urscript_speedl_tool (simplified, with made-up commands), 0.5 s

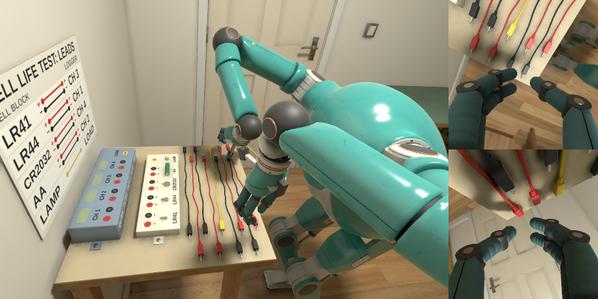R 63 475 785, -15 65 74, -94 -33 9, 18, tips 0 -18 146, 12 17 147, -12 17 147. L 103 401 374, -3 99 14, 82 -6 58, 17, tips 0 18 145, 12 -16 146, -12 -16 146. Base. Camera 526, 5 55 83, 100 -8 0

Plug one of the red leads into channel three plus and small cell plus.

right: speedl(in_tool([0.025, -0.019, 0.063, -0.01, 0.00, -0.01]), a=5)
right: rq_move(218)
right: set_thumb([0.000, 0.000, 0.000])
right: set_index([0.000, 0.000, 0.000])
right: set_middle([0.000, 0.000, 0.000])
left: speedl(in_tool([0.000, 0.000, 0.000, 0.00, 0.00, 0.00]), a=5)
left: rq_move(219)
left: set_thumb([0.000, 0.000, 0.000])
left: set_index([0.000, 0.000, 0.000])
left: set_middle([0.000, 0.000, 0.000])
set_base([0.000, 0.000, 0.000])
